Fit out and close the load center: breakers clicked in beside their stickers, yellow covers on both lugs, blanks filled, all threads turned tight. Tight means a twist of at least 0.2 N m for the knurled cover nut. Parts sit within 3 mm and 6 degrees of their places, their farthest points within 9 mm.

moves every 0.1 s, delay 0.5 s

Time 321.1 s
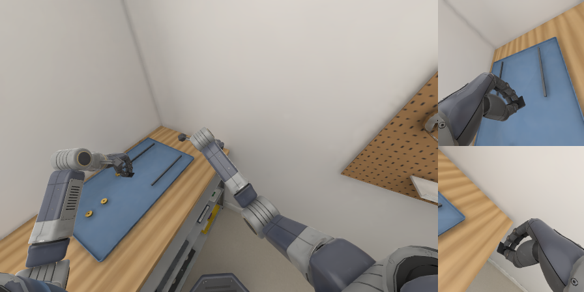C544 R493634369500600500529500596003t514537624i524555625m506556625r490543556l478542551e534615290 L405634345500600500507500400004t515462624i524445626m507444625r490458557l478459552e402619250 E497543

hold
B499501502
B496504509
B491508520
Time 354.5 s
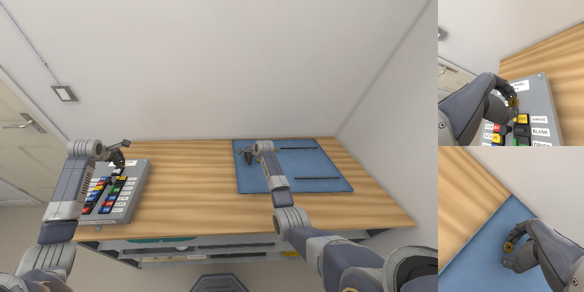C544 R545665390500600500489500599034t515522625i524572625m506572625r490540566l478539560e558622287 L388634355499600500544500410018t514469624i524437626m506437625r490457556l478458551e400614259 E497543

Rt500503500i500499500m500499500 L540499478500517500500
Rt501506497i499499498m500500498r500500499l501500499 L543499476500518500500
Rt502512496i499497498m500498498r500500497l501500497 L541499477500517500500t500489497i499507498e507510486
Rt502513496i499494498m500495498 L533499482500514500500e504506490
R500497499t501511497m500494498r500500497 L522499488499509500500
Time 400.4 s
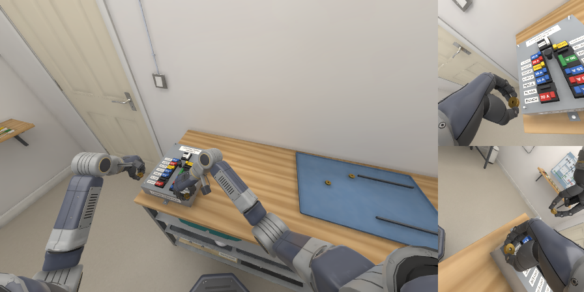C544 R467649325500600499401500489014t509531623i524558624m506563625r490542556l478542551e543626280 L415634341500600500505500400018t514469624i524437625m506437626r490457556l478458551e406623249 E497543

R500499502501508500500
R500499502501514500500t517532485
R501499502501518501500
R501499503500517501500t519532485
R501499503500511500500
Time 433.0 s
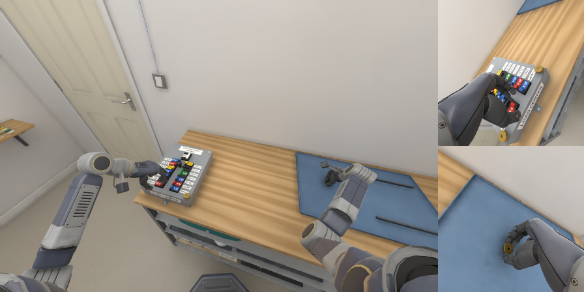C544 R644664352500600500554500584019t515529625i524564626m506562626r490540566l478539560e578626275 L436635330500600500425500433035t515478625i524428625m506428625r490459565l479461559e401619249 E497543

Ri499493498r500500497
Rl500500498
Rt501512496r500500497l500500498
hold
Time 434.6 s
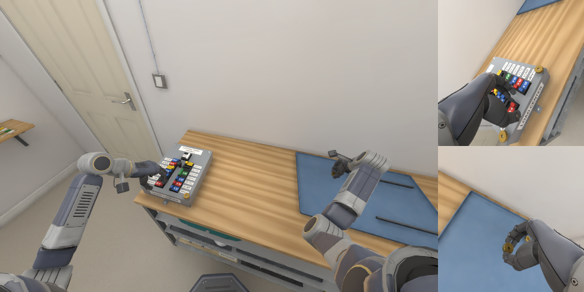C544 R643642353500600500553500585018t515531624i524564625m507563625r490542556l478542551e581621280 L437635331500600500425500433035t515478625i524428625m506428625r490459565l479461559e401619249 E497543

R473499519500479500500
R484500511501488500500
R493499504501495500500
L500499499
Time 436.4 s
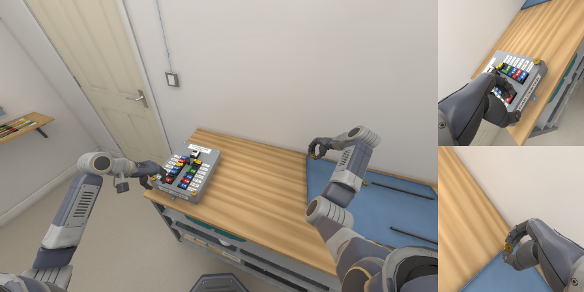C544 R620634371500600500495500600017t515531624i524564625m507563625r490542556l478542551e580613290 L436635330500600500425500433035t515478625i524428625m506428625r490459565l479461559e400619246 E497543

B490508575
B490508572
R500499498 B491507567
B493506559
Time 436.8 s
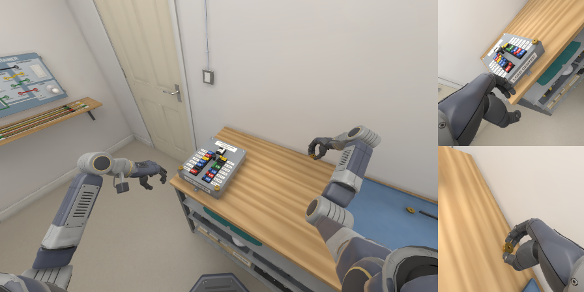C544 R620634371500600500495500600017t515531624i524564625m507563625r490542556l478542551e580613290 L437635330500600500425500433035t515478625i524428625m506428625r490459565l479461559e400619245 E497543

B494505550
B495504539
B496503528
B498502515
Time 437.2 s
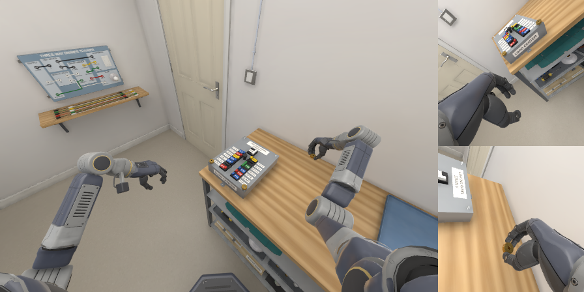C544 R620634371500600500495500600017t515531624i524564625m507563625r490542556l478542551e580613290 L437635330500600500425500433035t515478625i524428625m506428625r490459565l479461559e400619245 E497543

hold
hold
hold
hold
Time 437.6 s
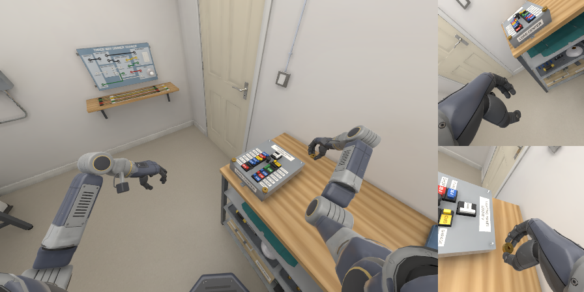C544 R620634371500600500495500600017t515531624i524564625m507563625r490542556l478542551e582613289 L437635331500600500425500433035t515478625i524428625m506428625r490459565l479461559e401619248 E497543

hold
hold
R499507499
R500517500
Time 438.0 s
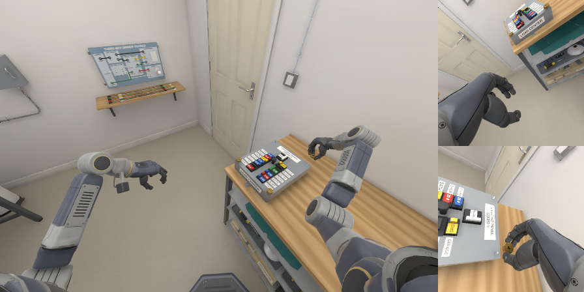C544 R620634371500600500495500600017t515531624i524564625m507563625r490542556l478542551e582613289 L437635331500600500425500433035t515478625i524428625m506428625r490459565l479461559e401619249 E497543

R500523500
R500522499
R500518499
R500514499
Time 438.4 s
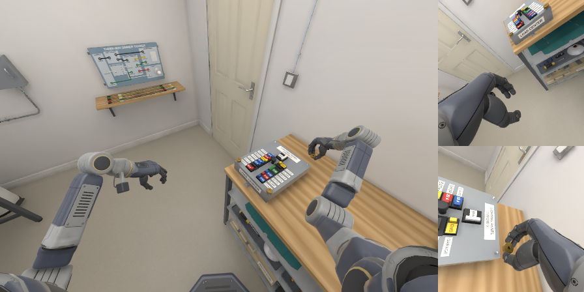C544 R620634371500600500495500600017t515531624i524564625m507563625r490542556l478542551e582614288 L437635331500600500425500433035t515478625i524428625m506428625r490459565l479461559e401619249 E497543

R500510499
R499508498
R499504499
hold
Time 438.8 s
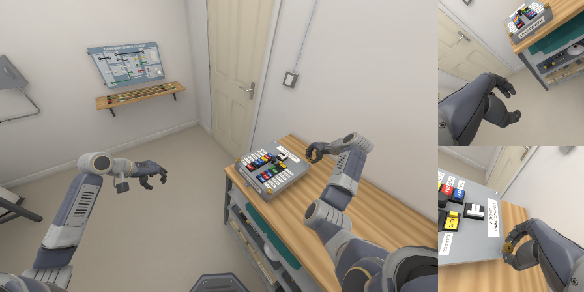C544 R620644371500600500495500600017t515531624i524564625m507563625r490542556l478542551e581616286 L437635331500600500425500433035t515478625i524428625m506428625r490459565l479461559e401619248 E497543

hold
Rt501509498i499496499m499495498r500501500
Rt500503499i500499499m500498499r500501500
Rt500499500i500501500m500501500r500499500
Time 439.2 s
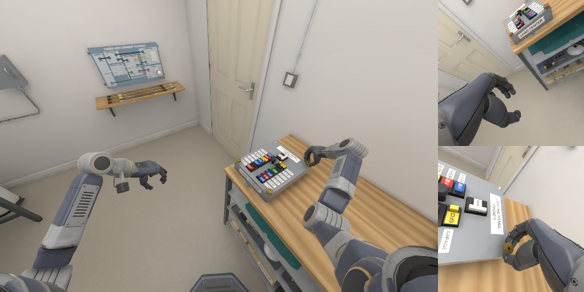C544 R620648371500600500495500600017t515531624i524564625m507563625r490542556l478542551e580617285 L437635331500600500425500433035t515478625i524428625m506428625r490459565l479461559e401619249 E497543

Rt500498500i500502500m501502500r500499500
Rt500497500i500503500m500504500
Rt500496500i500505500m500504500
Rt500494500m500508500r500500503l500498503
Ri500503501m500505500r500499503l500499503
Rr500499507l501498506
Rl501499503
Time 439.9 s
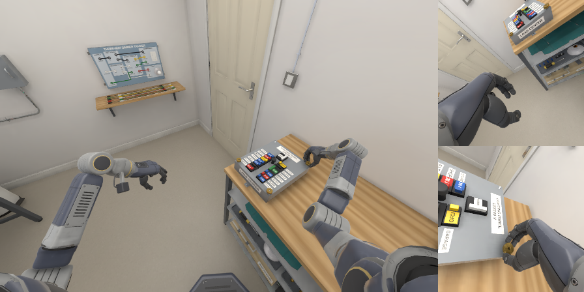C544 R620648371500600500495500600022t515529624i524566625m507565625r490542556l478542551e580617285 L437635331500600500425500433035t515478625i524428625m506428625r490459565l479461559e401619249 E497543

Ri500501500l501498504
R500499505r500500502l501499503
R498500511r500500502
R494500510r500500502
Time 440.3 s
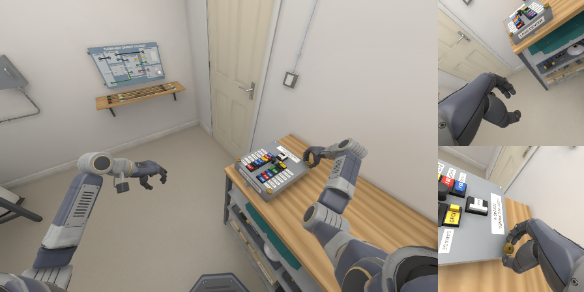C544 R620648371500600500495500600033t514523624i524571625m507572625r490541559l478541553e580617285 L437635331500600500425500433035t515478625i524428625m506428625r490459565l479461559e401619249 E497543

R491499507l500500501
R490499507t502505500r500500501
R492499510t503508500
R496500512t504511499
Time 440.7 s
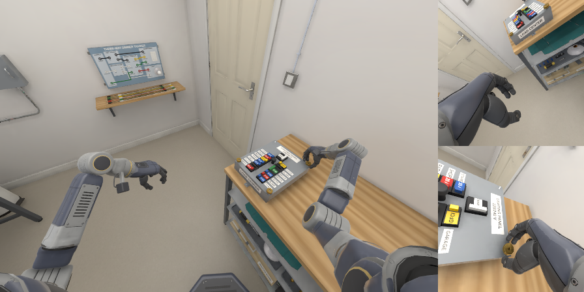C544 R620648373500600500495500600034t514522624i524572625m507572625r490541564l479539558e581616287 L437635331500600500425500433035t515478625i524428625m506428625r490459565l479461559e401619249 E497543

R501499512t502513499
R507498509t499513498
R512499505t496510499
R514499500t495505499
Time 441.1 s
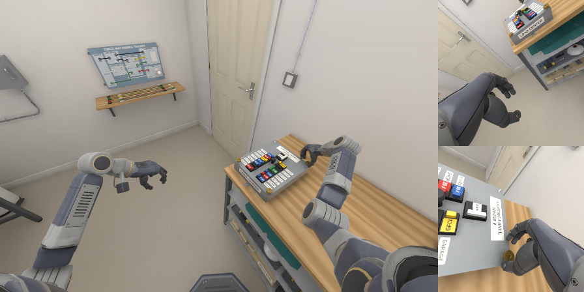C544 R617649376500600500495500600043t514514625i524572625m507572625r490541566l479539559e580615289 L437635331500600500425500433035t515478625i524428625m506428625r490459565l479461559e401619249 E497543

R513499495t493501500
R510499491t493497500
R507500488t494493501
R502501486t496490501
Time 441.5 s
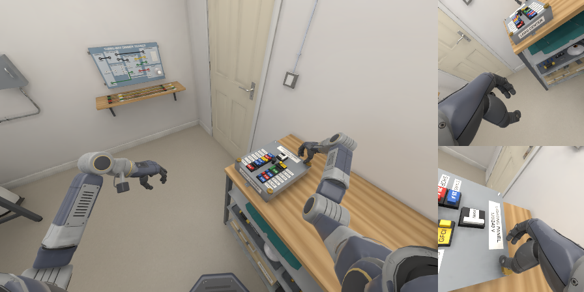C544 R618649380500600500495500600031t520526624i524572625m507572625r490541566l479539559e582611291 L437636331500600500425500433035t515478625i524428625m506428625r490459565l479461559e401619248 E497543

R498501486t498487502
R492501488t501485502
R489501491t504485503
R486501496t507489502
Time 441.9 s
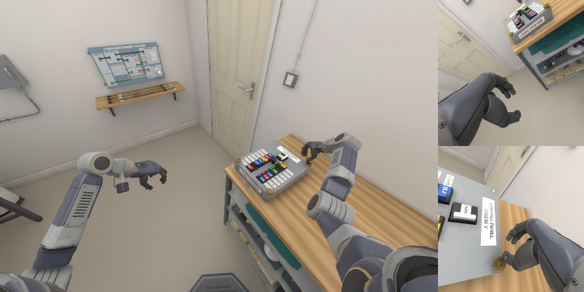C544 R622648379500600500495500600023t515533622i524572625m507572625r490541566l479539559e583611290 L437635330500600500425500433035t515478625i524428625m506428625r490459565l479461559e401619248 E497543

R486500501t509495501
R490500506t506500500
R494499509t504504500
R499499509t502506500
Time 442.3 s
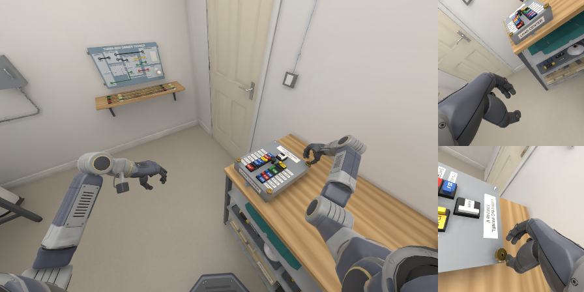C544 R621648375500600500495500600034t507522623i524572625m507572625r490541566l479539559e581615288 L436635330500600500425500433035t515478625i524428625m506428625r490459565l479461559e401619248 E497543

R503499509t500508500
R507499507t498508499
R511499505t495508499
R514498501t492508499
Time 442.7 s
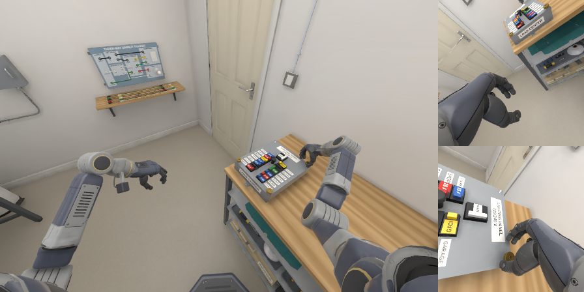C544 R617649377500600500495500600043t517513625i524572625m507572625r490541566l479539559e580615288 L437635331500600500425500433035t515478625i524428625m506428625r490459565l479461559e401619249 E497543

R515499496t489505499
R513500491t488500500
R509501487t490495500
R503501485t494492501
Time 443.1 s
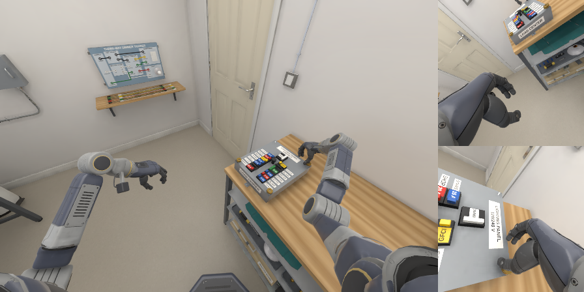C544 R617649380500600500495500600038t523519625i524572625m507572625r490541566l479539559e582611291 L437635331500600500425500433035t515478625i524428625m506428625r490459565l479461559e401619249 E497543

R497501485t497489502
R492501488t501488502
R489501492t504489502
R487501496t507492501
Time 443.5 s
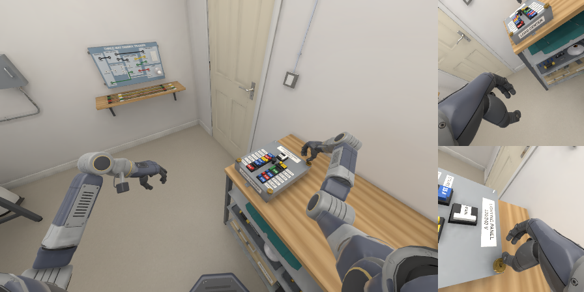C544 R622648379500600500495500600025t514531623i524572625m507572625r490541566l479539559e583611290 L437635330500600500425500433035t515478625i524428625m506428625r490459565l479461559e401619248 E497543

R487500501t509497501
R489500506t509501500
R493499508t506505500
R498499510t505508500
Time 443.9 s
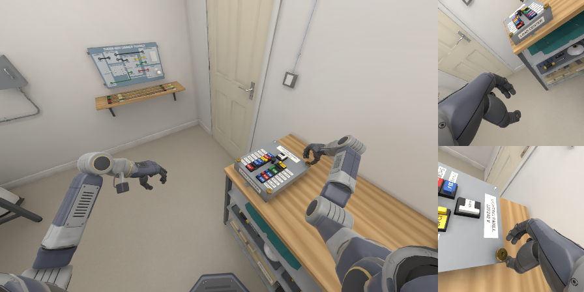C544 R621648375500600501495500600035t506522624i524572625m507572625r490541566l479539559e581615288 L436635330500600500425500433035t515478625i524428625m506428625r490459565l479461559e401619248 E497543

R502499510t502511499
R507499508t499510499
R511499504t496509499
R514499500t494507499
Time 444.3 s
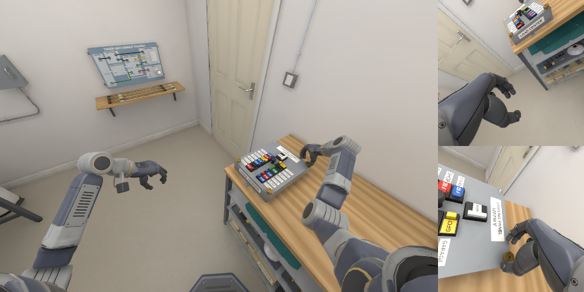C544 R617649377500600500495500600045t515512625i524572625m507572625r490541566l479539559e580615289 L437635331500600500425500433035t515478625i524428625m506428625r490459565l479461559e401619249 E497543

R514499496t492503500
R512500491t491499500
R508501487t492495501
R503501485t493492501
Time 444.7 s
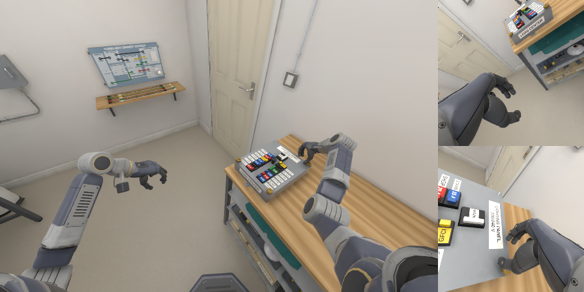C544 R617649381500600500495500600035t522521624i524572625m507572625r490541566l479539559e582611291 L437635331500600500425500433035t515478625i524428625m506428625r490459565l479461559e401619249 E497543

R498501485t496488502
R493501487t499485502
R489502490t503485502
R486502495t506488502
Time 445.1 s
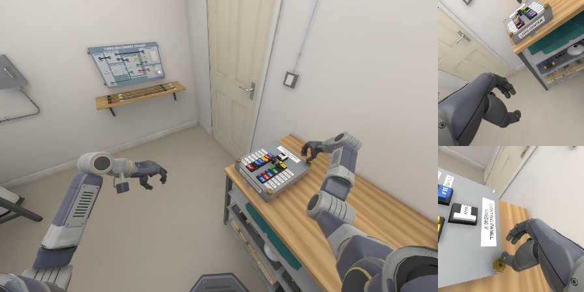C544 R622648379500600501495499600024t516533623i524572625m507572625r490541566l479539559e583611290 L437635330500600500425500433035t515478625i524428625m506428625r490459565l479461559e401619248 E497543

R486501501t509493502
R490500506t507499501
R494500508t506504500
R499499509t504506500
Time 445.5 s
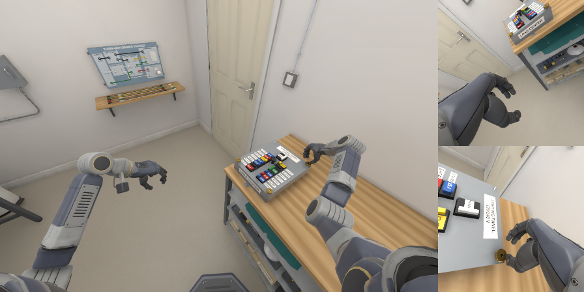C544 R621648375500600501495499600032t506524623i524572625m507572625r490541566l479539559e581615288 L436635330500600500425500433035t515478625i524428625m506428625r490459565l479461559e401619248 E497543

R503499510t501508499
R507498508t499510499
R510499504t496509499
R513499500t493508499
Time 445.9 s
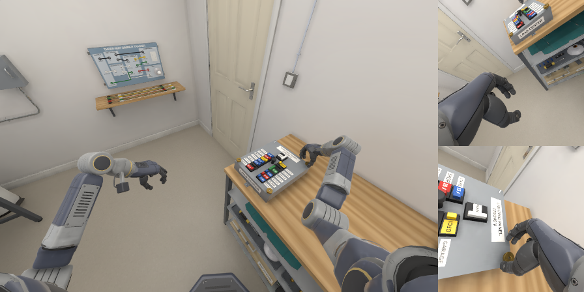C544 R617649377500600500495500600044t515512625i524572625m507572625r490541566l479539559e580615288 L437635331500600500425500433035t515478625i524428625m506428625r490459565l479461559e401619249 E497543

R515499496t490506499
R513499491t489501500
R509501487t490496500
R504502485t492492501
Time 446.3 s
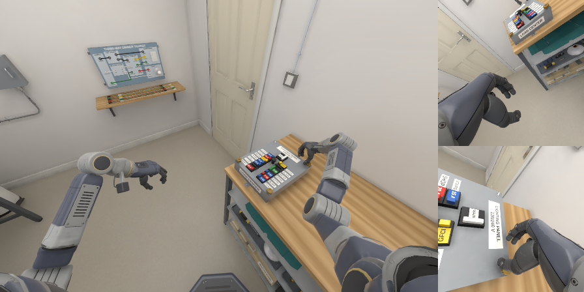C544 R617649380500600500495500600038t523518625i524572625m507572625r490541566l479539559e582611291 L437635331500600500425500433035t515478625i524428625m506428625r490459565l479461559e401619249 E497543

R499501485t495488502
R493501487t499486502
R489501491t502487502
R487501496t506489502
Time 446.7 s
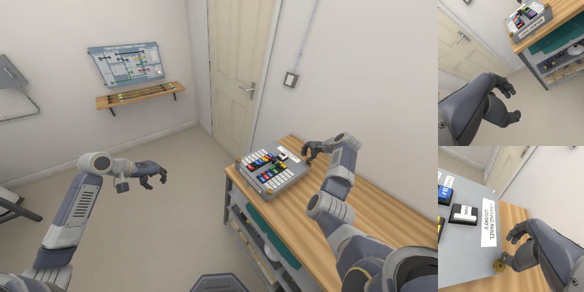C544 R622648379500600501495499600024t516533622i524572625m507572625r490541566l479539559e583611290 L437635330500600500425500433035t515478625i524428625m506428625r490459565l479461559e401619248 E497543

R487501501t509494502
R488501505t510499501
R491500508t509504501
Rt505507500
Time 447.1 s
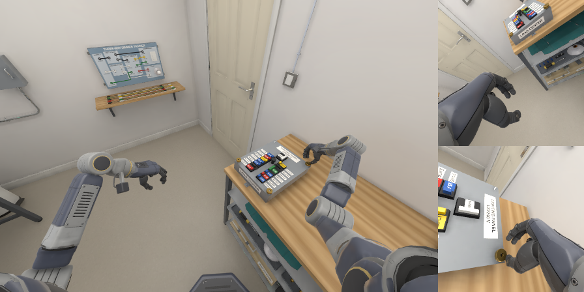C544 R621648375500600501495499600033t506524623i524572625m507572625r490541566l479539559e581615288 L436635330500600500425500433035t515478625i524428625m506428625r490459565l479461559e401619248 E497543

R500499501t502509500
Rt500508499
Rt498507499
Rt497507499
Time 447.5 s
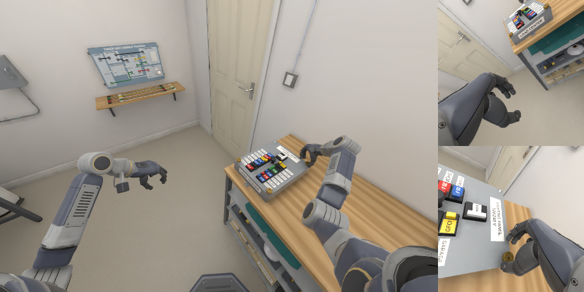C544 R616649377500600500495500600045t515512625i524572625m507572625r490541566l479539559e580615288 L437635331500600500425500433035t515478625i524428625m506428625r490459565l479461559e401619249 E497543

R502499504t496506499
R504499508t495505499
R508499507t494503499
R511500504t494501499
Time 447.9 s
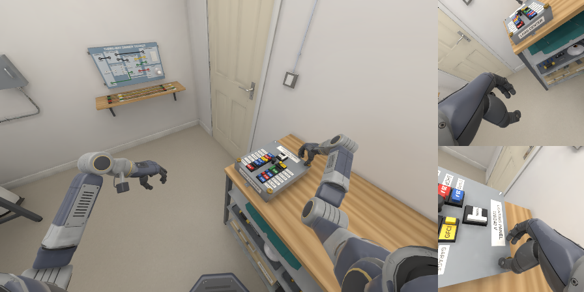C544 R616649377500600500495500600038t520519625i524572625m507572625r490541566l479539559e580615289 L437635331500600500425500433035t515478625i524428625m506428625r490459565l479461559e401619249 E497543

R513500500t493500499
R513500495t492497500
R511500491t493495501
R508500487t494492501
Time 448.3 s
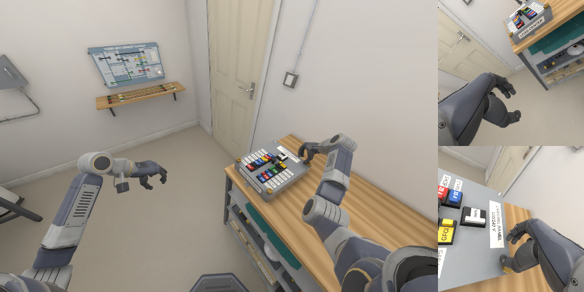C544 R617648380500600500495500600032t519525624i524572625m507572625r490541566l479539559e581612291 L437635331500600500425500433035t515478625i524428625m506428625r490459565l479461559e401619249 E497543

R504500485t495488502
R500500484t494483503
R496500485t495477504
R493499486t496472504
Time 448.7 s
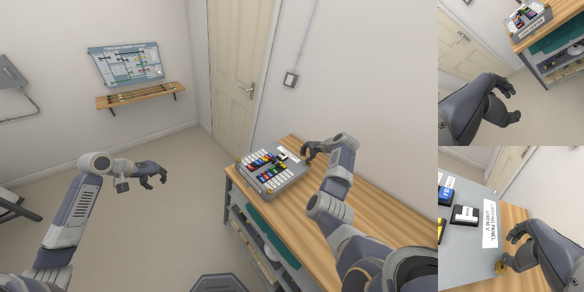C544 R621648380500600500495500600026t515531622i524572625m507572625r490541566l479539559e583610291 L437635330500600500425500433035t515478625i524428625m506428625r490459565l479461559e401619248 E497543

R495499487t498466505
Rt502460505
Rt504456505
Rt506452504
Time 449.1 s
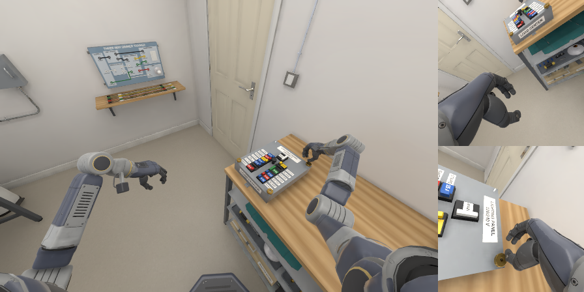C544 R621648376500600501495499600016t513541620i524572625m507572625r490541566l479539559e582614287 L437636330500600500425500433035t515478625i524428625m506428625r490459565l479461559e401619247 E497543

R498498488t507448504
R497495488t509447503
R497491487t511447502
R498487486t513448501
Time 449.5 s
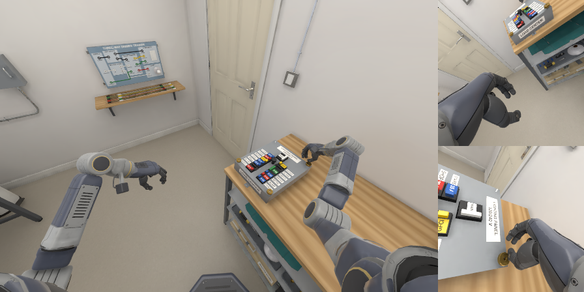C544 R619648375500600502495498600014t510542619i524572625m507572625r490541566l479539559e580615285 L436635329500600500425500433035t515478625i524428625m506428625r490459565l479461559e401619246 E497543

R497484484t515449501
R497492482t510463499
R499498492t496516501
R500504496t492529502
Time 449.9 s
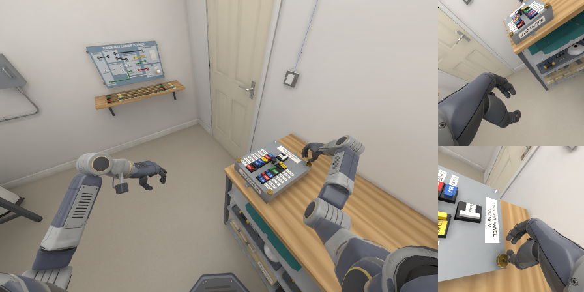C544 R619648375500600502495498600018t510538621i524572625m507572625r490541566l479539559e580614285 L436635329500600499425499433035t515478625i524428625m506428625r490459565l479461559e400619245 E497543

R500504497t492527501
R500503496
R500504496
R500508497
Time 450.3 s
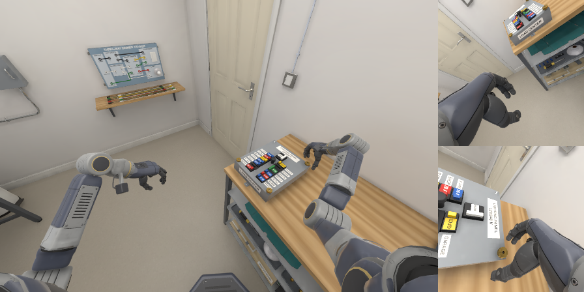C544 R620643373500600501495499600062t523495624i524572625m507572625r490541566l479539559e581616289 L437635331500600500425500433035t515478625i524428625m506428625r490459565l479461559e402619250 E497543

R500512498
R500510499
hold
hold
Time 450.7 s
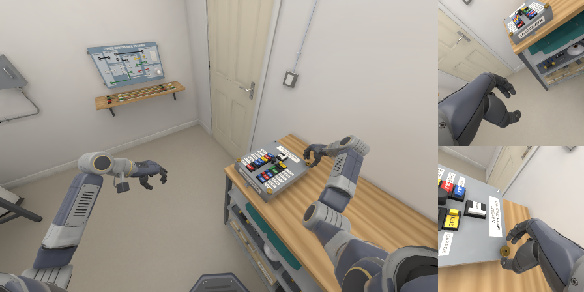C544 R619646371500600500495500600036t515521625i524572625m507572625r490541566l479539559e580617285 L437635330500600500425500433035t515478625i524428625m506428625r490459565l479461559e401619248 E497543

hold
hold
hold
Rt500506499i500495500m500495500
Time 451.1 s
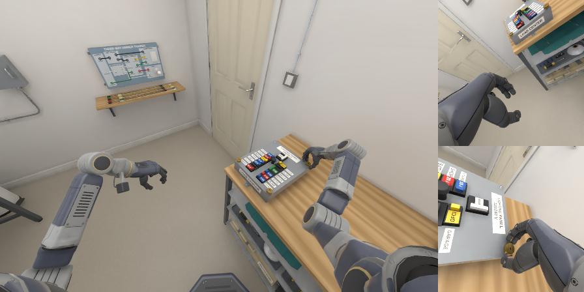C544 R619650371500600500495500600035t515521625i524571625m507572625r490541566l479539559e580618285 L437635331500600500425500433035t515478625i524428625m506428625r490459565l479461559e401619249 E497543

hold
Ri500495500m500495500
Rt500504500i500495500m500495500
Ri500495500m500495500
Rt500503500i500495500m500498500
R500499499t500504500i500495500m500500499
Rt500499500i500495500
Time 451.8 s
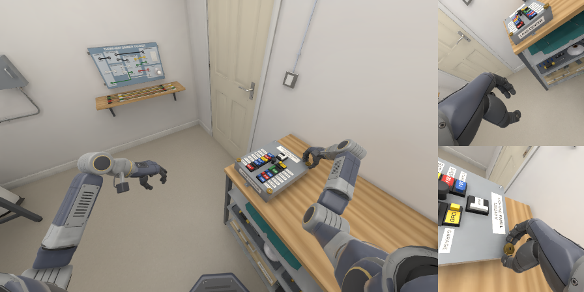C544 R619649371500600500495500600026t515526624i524568625m507567625r490541566l479539559e580618285 L437635331500600500425500433035t515478625i524428625m506428625r490459565l479461559e401619249 E497543

Rt500506499i499497499m499495499
Rt501519493i498491496m499488496r500500498l500501498
Rt502525491i497489495m499486495r500500497l501500497
Ri498489496l501501497
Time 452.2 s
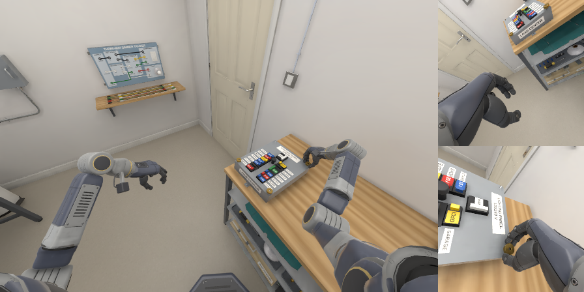C544 R619649371500600500495500600020t515528624i524563626m507565626r490541566l479539559e580618285 L437635331500600500425500433035t515478625i524428625m506428625r490459565l479461559e401619248 E497543

Rt503524491i498489496m500487495r500500497l501501497
Rt503525491i498488496r500500497
Rm500486495l500500498
Rt502526490m499486494r500500497l500500498
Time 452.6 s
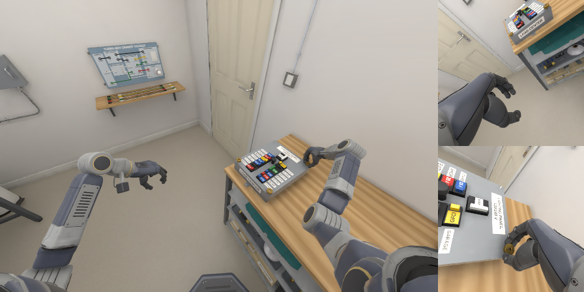C544 R619649371500600500495500600016t515530624i524560625m506563625r490541564l479539558e580618285 L437635331500600500425500433035t515478625i524428625m506428625r490459565l479461559e401619248 E497543

Ri498487496m499485494l500500498
Rt503527489i498487495r500501497l500501498
R500499499500504500500t503528489l500501498
R500499499500512500500m499485493r500501498
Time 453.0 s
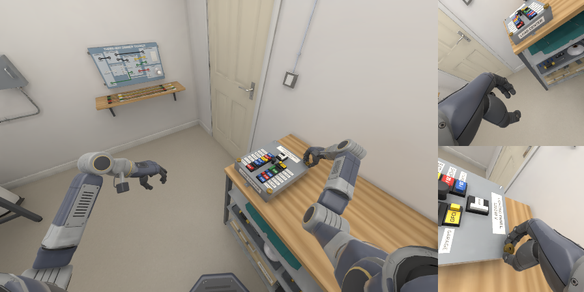C544 R619649371500600500495500600016t515531624i524560625m507564625r490541561l479540555e580618285 L437635331500600500425500433035t515478625i524428625m506428625r490459565l479461559e401619249 E497543

R500499499500518500500t503529488i497487495m498484493r500501498l500501499
R500499499500519500500t504530488
R500499499500519500500t506532486i496486494m499483492r500501499
R501499499500520500500t507532486i496485494m500483492
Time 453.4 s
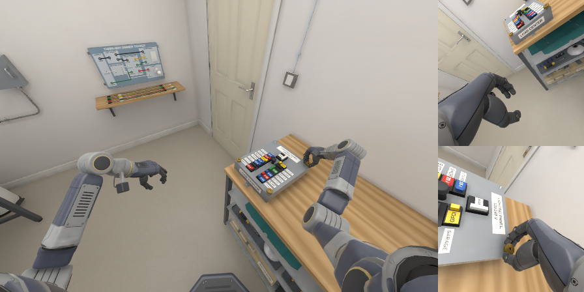C544 R619649371500600500497500600016t515531624i525560625m507563625r490541558l478541552e580618285 L437635331500600500425500433035t515478625i524428625m506428625r490459565l479461559e401619248 E497543

R501499499500520500500t508532486
R501499499500519500500
R501499499500515500500
hold
